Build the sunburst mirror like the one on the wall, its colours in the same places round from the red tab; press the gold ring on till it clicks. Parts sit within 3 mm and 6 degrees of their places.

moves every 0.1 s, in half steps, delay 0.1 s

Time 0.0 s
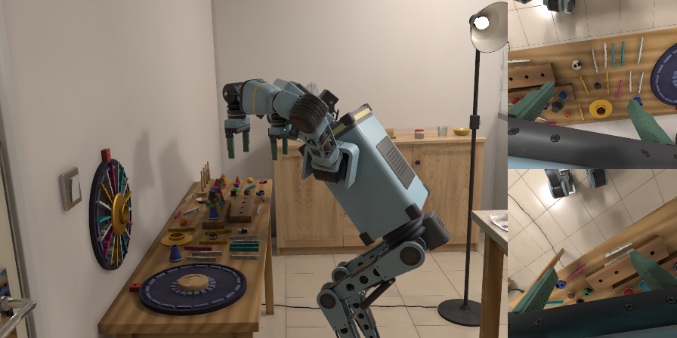C513 R521609788499600500457500409110e538589854 L480587701500600500458500409110e536548651

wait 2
L500502496502498499500
L499506489502496499500
L499510480504492500500
L501514475506490499500
L501518470508488498500
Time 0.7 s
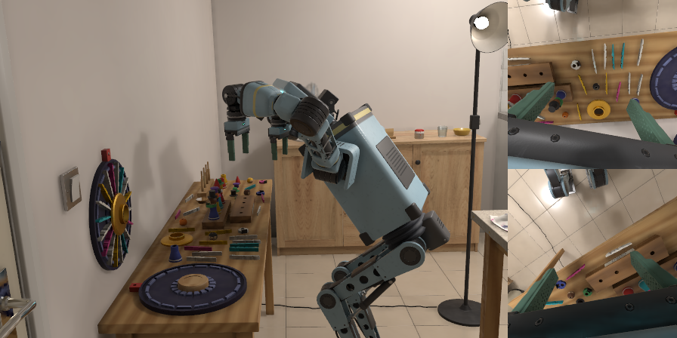C513 R521609788499600500457500409110e538589854 L480589698500600502462502408110e537550649

L501524466507486497500
L501530466509486496500
L502538468511486495500e503554461
L501544470513486494500e498564459
L500550478513486494500e495568462
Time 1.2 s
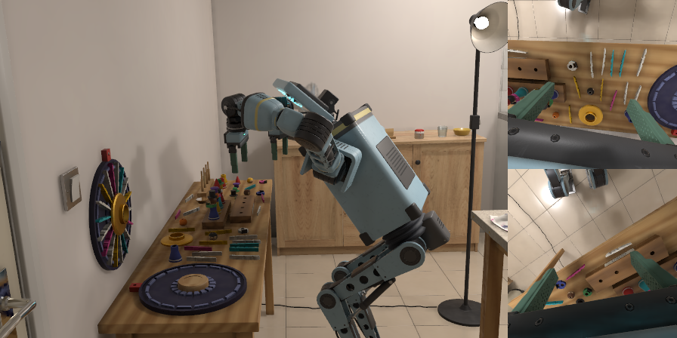C513 R521609788499600500458500409110e538589854 L481599689504599513475514404110e539564638

L500556487512486492500e491570467
L500560496513490489500e483576470
L501562506513492489500e476578478
L501564520511496490500e469580486
L500562536510500489500e458578496
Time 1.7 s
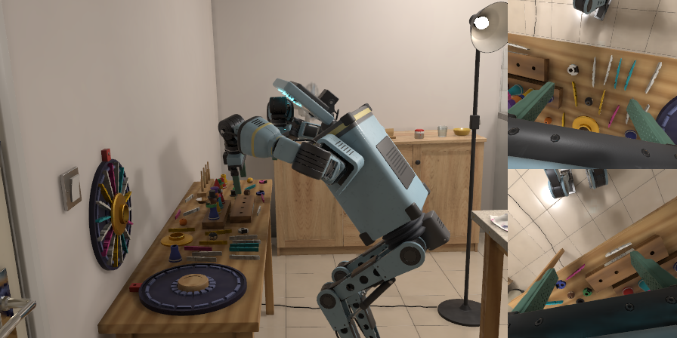C513 R521609788499600500458500409110e538589854 L481615689510596525486527405110e534585631

L498556547508502489500e451576504
L501552557505504493500e444570514
L503546565504508494500e441562520
L504540573500512496500e435556531
L506532577497512499500
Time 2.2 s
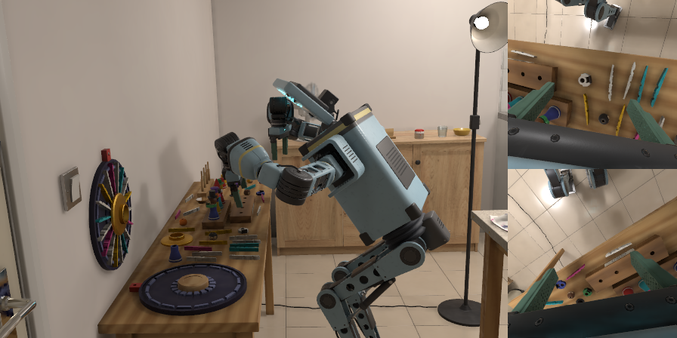C513 R521609788499600500457500409110e538589854 L481629706519594528482532407110e518603635

L509524578496514500500e431536546
L511518577495514503500e439512545
L512512576492516506500e438502552
L514508571491516509500e442498555
L515504564489514510500e449490551
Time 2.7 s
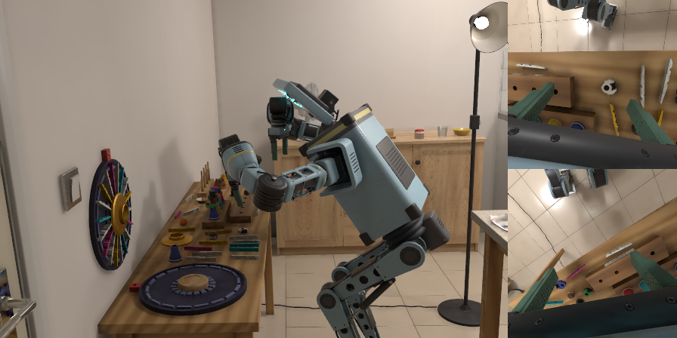C513 R521609788499600500458500409110e538589854 L484633726518596519468524408110e501608649

L514502556488512512500e455480553
L513500549488512512500e460478550
L512500543488512512500e464480546
L510498535490510511500e472478543
L509498529490508511500e477476540
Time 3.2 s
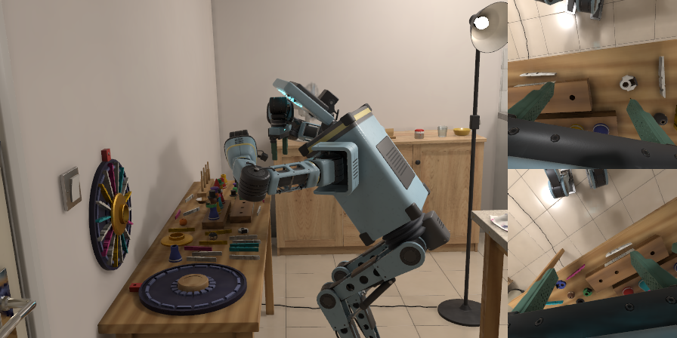C513 R521609788500600500457500409110e538589854 L487633739508599506456509411110e490602662

L509496522492506511500e483474530
L507500519494504510500e487482524
L504498513496504506500e491490518
L502498508498502505500e495490513
L502500504
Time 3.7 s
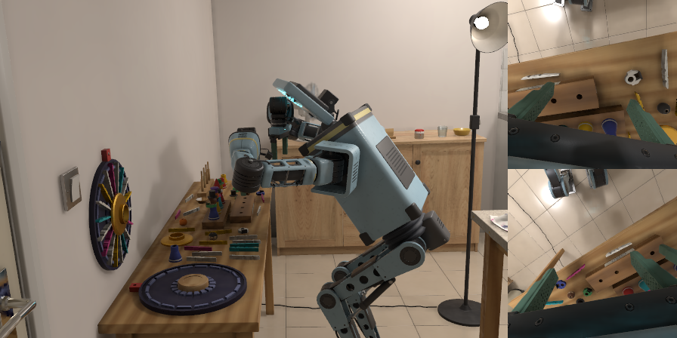C513 R521609788499600500457500409110e538589854 L488633744500600500452500412110e487598669

hold
hold
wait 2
B500504503
B499509508
B498514512
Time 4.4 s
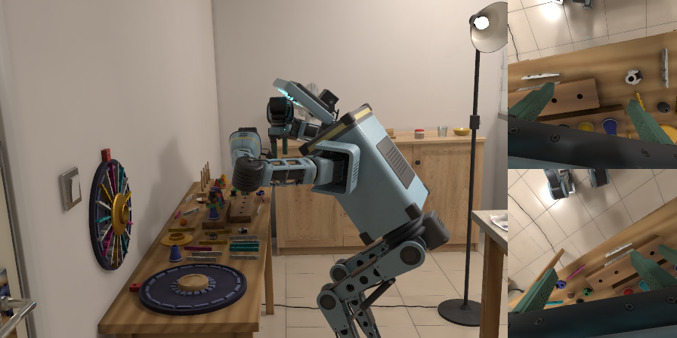C513 R520609787499600500458499409110e537589852 L488633743500600500453500412110e487597666

B498518516
B497522520
B496526523
B496529526
B496532528
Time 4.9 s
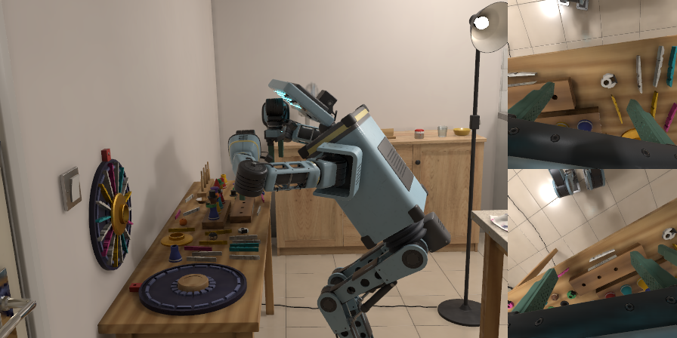C513 R515609769499600500465500406110e526589834 L486633723500600500459500409110e491597645

B496535530
B495536532
B495537533
B495537533
B495536532
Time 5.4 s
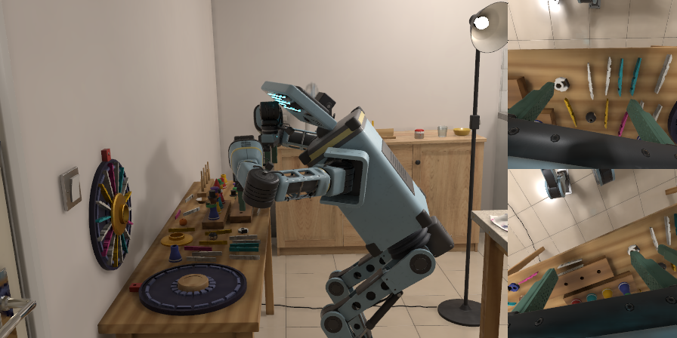C513 R509609743500600500475500403110e514589811 L485633693500600500469500405110e498597619

B495535531
B495534530
B495532528
B496528525
B497524522
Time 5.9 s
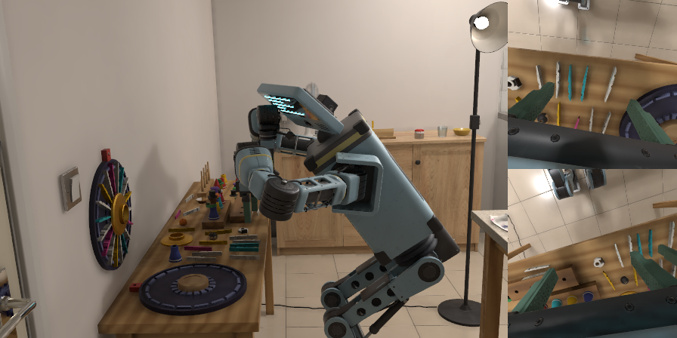C513 R506609710500600500487500401110e502589777 L489633658500600501482501402110e512597584

B498521519
B498517515
B498512510
B499507506
hold
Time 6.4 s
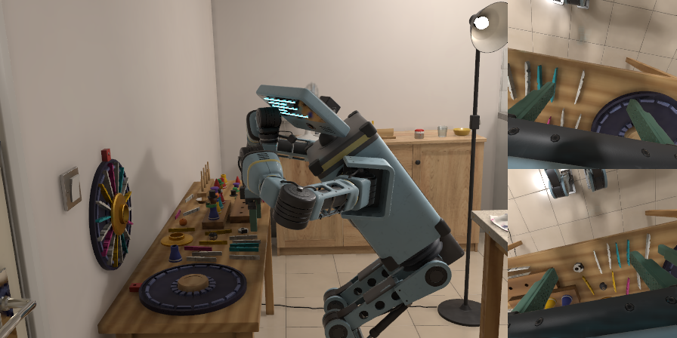C513 R507609695500600500493500400110e499589764 L492633642500600501487501401110e518597572

hold
hold
hold
hold
hold
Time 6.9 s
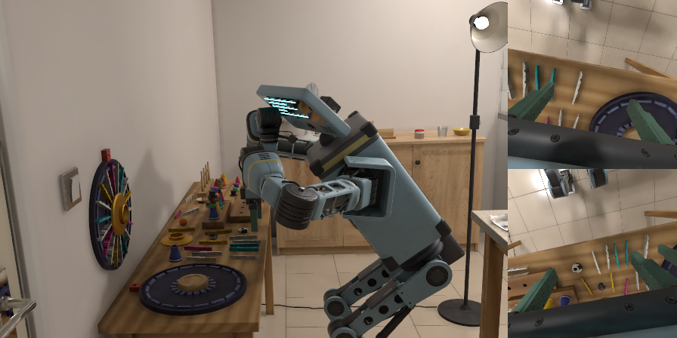C513 R506609695500600500493500400110e499589764 L492633642500600500487500401110e518597572

hold
R497502517500502500500e504488522 L498506514500500500460
R491502537500504500500e510476553 L494512534500500500460
R483504566500508500500e519466582 L489522561500500500460
R479506586500512500500e533458604 L486528582500500500460
R483506597500514500500e546454613 L484532592500500500460
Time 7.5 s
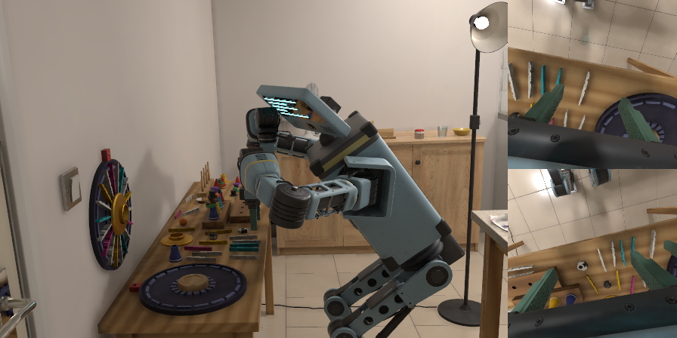C513 R504610705499600500489500401110e503582780 L490636652500600500487500401069e509598581

R486506600500518500500e556458611 L484534592500500500460
R491506600499520498500e553484601 L484536590500500500470
R492506599499520498500e548508590 L485536589
R499508600502520499500e548520586 L484542587500500500500
R508508600502520499500e553524583 L487546579
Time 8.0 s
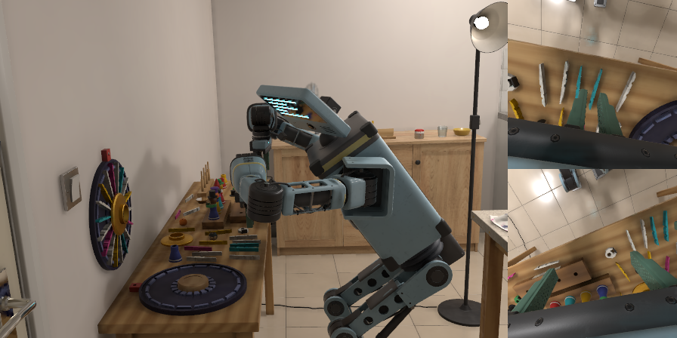C513 R501612732500600499472499404110e517579807 L486646677500600500487500401017e495602603

R517506599500520500500e562520579 L492542553
R526506594500520500500 L496534529
R539506590502520499500 L498518510
R546508587502518499500 L499506503
R550506585502516499500
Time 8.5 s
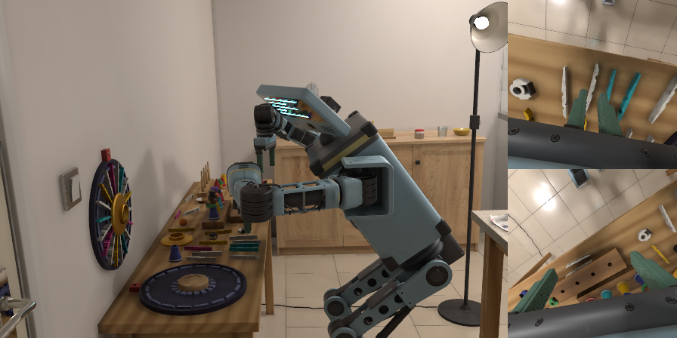C513 R508614758500600500454500411110e536586828 L484654687500600500487500401017e493605610

R550506580502514499500
R539504561500510500500e574516538
R526504541
R514502520
hold
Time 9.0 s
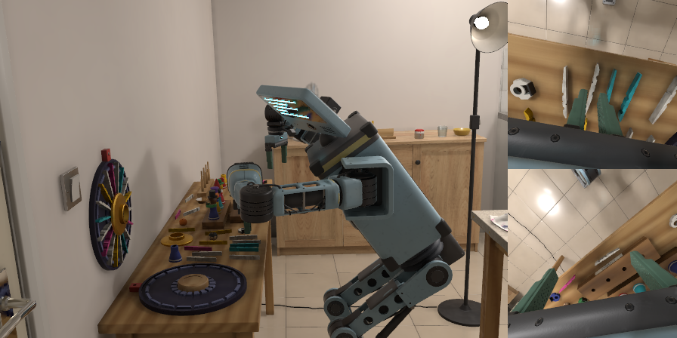C513 R518615775500600500446499416110e551590837 L484654687500600500487500401017e493606610

hold
hold
L502520499
R498500501500502500500 L502538499
L502544499
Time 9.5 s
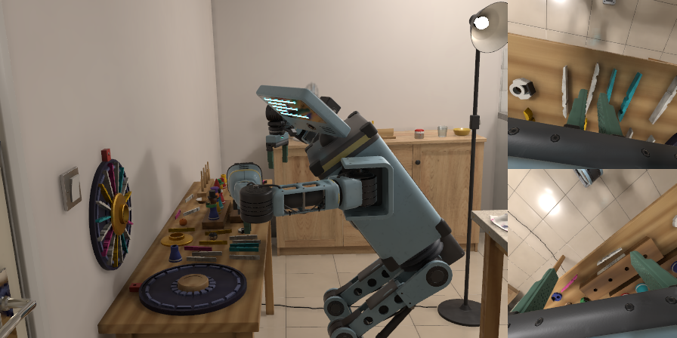C513 R518615775500600500447500415110e552591837 L484656687500600500487500401017e493606610

L500540500
L500530500
L500516500
hold
L500502500
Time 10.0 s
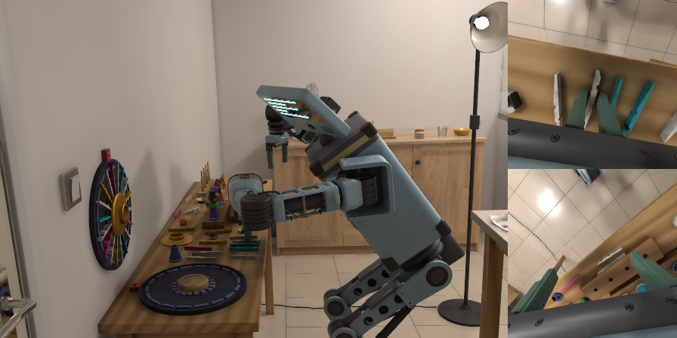C513 R518615775500600500446500416110e552591837 L484665687500600500487500401017e493612610

L499500498500500500483
hold
L500500500
hold
L500498500
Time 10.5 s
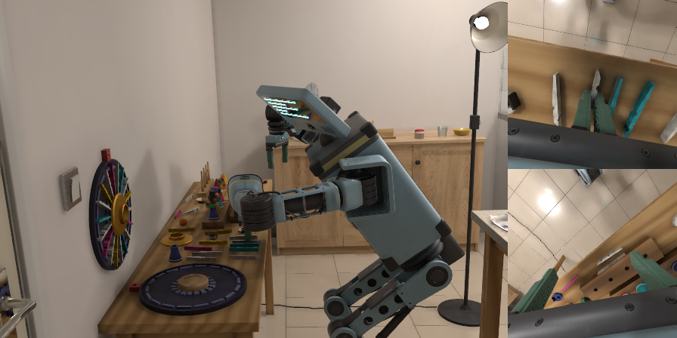C513 R518615775500600500446500416110e552591837 L484665687500600500487500401006e493612610

L500480500
L499462494500502500500
L492450464500506500500e509466469
L484448430500510500500
L480460408500514500500
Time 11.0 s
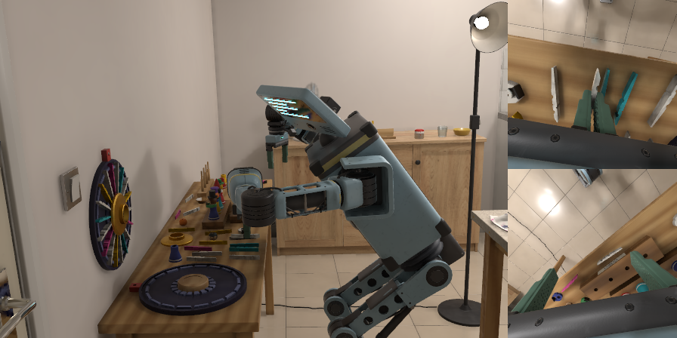C513 R518615776500600500446500416110e552590837 L483655679500600500483500401006e495606603

L478476400500516500500
L477486398500518500500
L478490395498520501500
L478494395498522501500e555494425
L476496396500522500500e556492433
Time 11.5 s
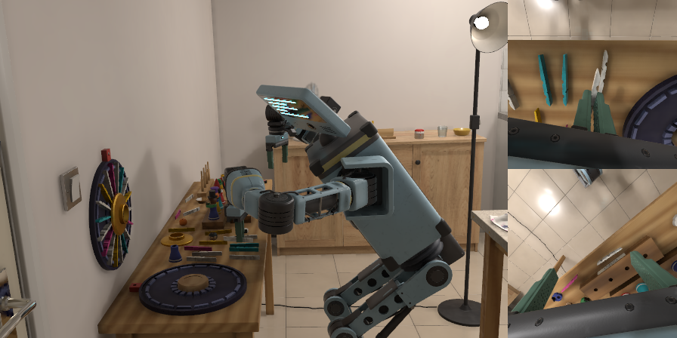C513 R518615775500600500446500416110e552591837 L478651654500600500468500405006e506605585

L476498396500522500500
L476500396498522501500
L476502394498522501500
L476500394500524500500
L477500393501522502500
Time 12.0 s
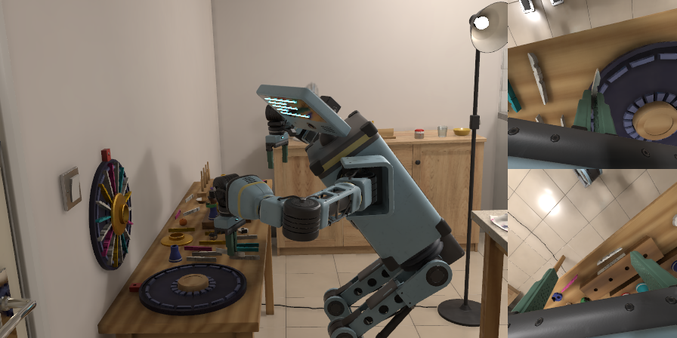C513 R518615775500600500446500416110e552590837 L471651622501600500447501415006e524605567

L478502395499522503500
L476504396498520501500e541494474
L476506396498518501500
L476508396498516501500
L479512401498514501500
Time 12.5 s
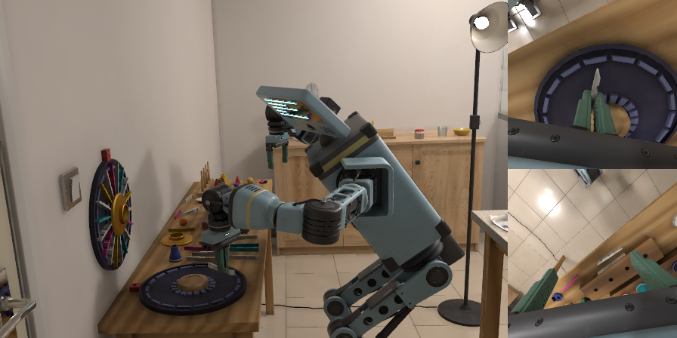C513 R518615775500600500446500416110e552591837 L465652594500600500433500426006e534605560

R500500500 L483518424498510501500
L488520452498508501500
L495514480
L499506494
hold
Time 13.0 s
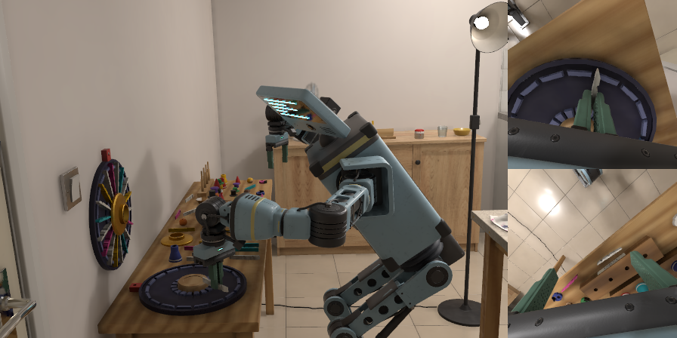C513 R518615775500600500446500416110e552591837 L463656582500600500428500430006e536606559

hold
L500510504
L499522507
L499524507501500497500
L498520505
L497518504
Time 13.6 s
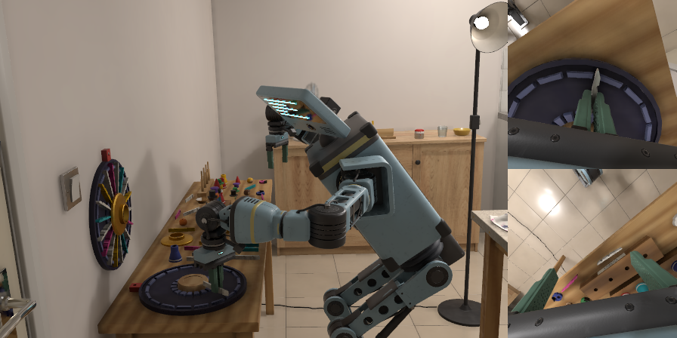C513 R518615775500600500446500416110e552591837 L462660583501600500429501430006e535607560

L498516501
L500510500
L500506500
hold
hold
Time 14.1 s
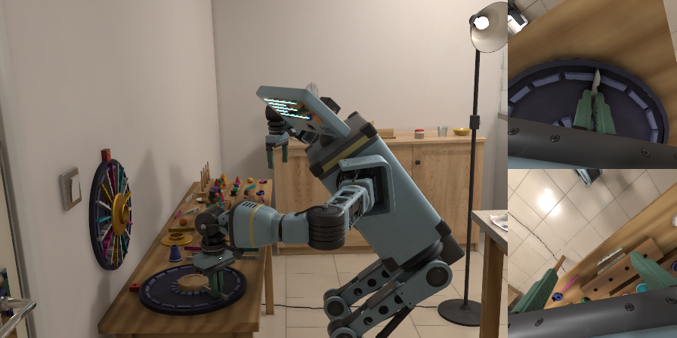C513 R518615775500600500446500416110e552591837 L462663583501600500429501430006e535608560

L500502500501500502510
L500502500501500502507
L500502500500500500500
hold
L500496500
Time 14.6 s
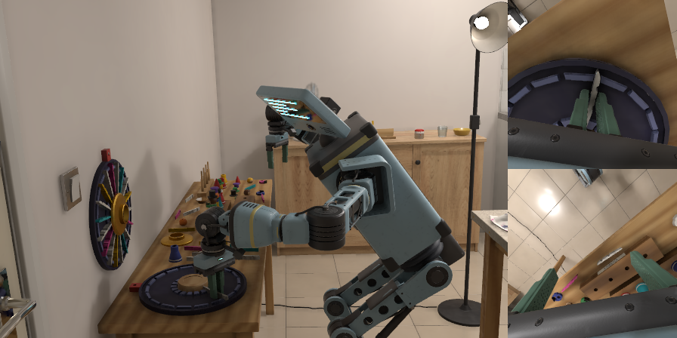C513 R518615775500600500446500416110e552591837 L462663583501600500429501430013e535608560

L500480500
L500464504500498500511e498484501
L503452530500496500500
L509448560500492500500
L515460582500486500500
